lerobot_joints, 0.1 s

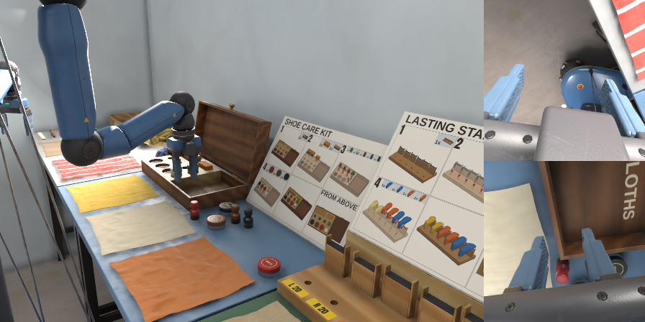R joints 32 -6 114 0 -108 103, 347 -382 101, 0 0 -100, 70 -71 0, 42. L joints 16 19 95 0 -114 -16, 519 339 167, 0 0 -100, 0 -100 0, 94. Torso joints 722. Base. Camera -808 -805 548, 93 20 -31, 21 -98 0
{"right_j1.pos": 32.1, "right_j2.pos": -5.8, "right_j3.pos": 113.7, "right_j4.pos": 0.0, "right_j5.pos": -107.7, "right_j6.pos": 103.2, "right_grip.pos": 45, "left_j1.pos": 15.7, "left_j2.pos": 18.6, "left_j3.pos": 95.5, "left_j4.pos": 0.0, "left_j5.pos": -114.1, "left_j6.pos": -15.7, "left_grip.pos": 100, "t1.pos": 722.3, "forward.pos": 0.0, "left.pos": 0.0, "turn_left.pos": 0.0}

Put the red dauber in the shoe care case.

{"right_j1.pos": 39.3, "right_j2.pos": -8.4, "right_j3.pos": 115.5, "right_j4.pos": -0.2, "right_j5.pos": -106.9, "right_j6.pos": 96.0, "right_grip.pos": 45, "left_j1.pos": 15.7, "left_j2.pos": 18.6, "left_j3.pos": 95.5, "left_j4.pos": 0.0, "left_j5.pos": -114.1, "left_j6.pos": -15.7, "left_grip.pos": 100, "t1.pos": 722.3, "forward.pos": -0.1, "left.pos": 0.0, "turn_left.pos": 0.0}
